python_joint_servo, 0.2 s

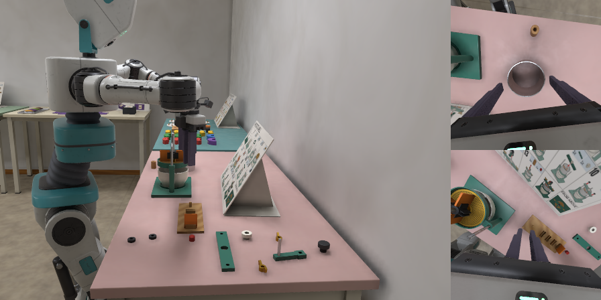R joints 92 61 -90 128 -88 90 57, 355 -230 162, 1 1 -100, 17 -98 -1, 21. L joints 103 36 -120 92 101 -68 46, 496 201 91, 0 0 -100, 10 99 0, 128. Torso joints 384. Base. Camera -62 -1310 474, 45 87 -23, 89 -45 4
right.servo_j([1.605, 1.059, -1.565, 2.235, -1.537, 1.579, 1.002])
right.gripper.move(0.021)
left.servo_j([1.806, 0.623, -2.098, 1.612, 1.762, -1.181, 0.797])
left.gripper.move(0.128)
torso.move(0.384)
base.move(0.000, 0.000, 0.000)

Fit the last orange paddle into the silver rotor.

right.servo_j([1.564, 1.264, -1.574, 2.292, -1.578, 1.562, 1.055])
left.servo_j([1.807, 0.622, -2.098, 1.612, 1.761, -1.181, 0.798])
